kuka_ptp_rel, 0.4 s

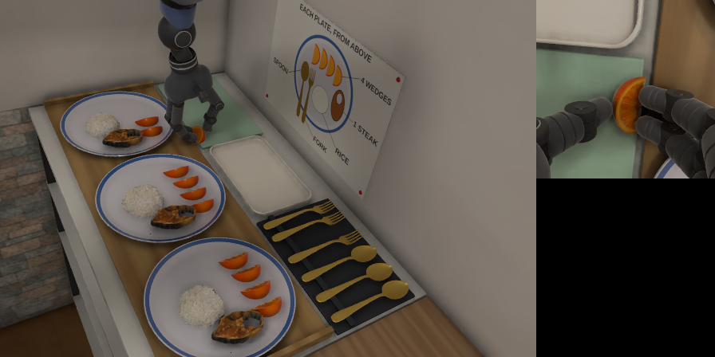R joints 92 35 -124 97 -57 -14 -3, 797 -266 32, 18 -10 -98, -88 44 -21, 22, tips 0 -24 176, 15 21 178, -15 21 177. Torso joints 857. Base. Camera -2 -874 771, 67 34 -66, 54 -84 12

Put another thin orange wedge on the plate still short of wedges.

PTP_REL {A1 -0.04, A2 -0.12, A3 0.04, A4 -0.14, A5 -0.02, A6 0.07, A7 0.01}
GRIP(14.1)
SET_thumb({thumb_x 0.0, thumb_y 0.2, thumb_z 0.6})
SET_index({index_x 0.0, index_y -4.1, index_z -0.5})
SET_middle({middle_x 0.0, middle_y -3.5, middle_z -0.5})
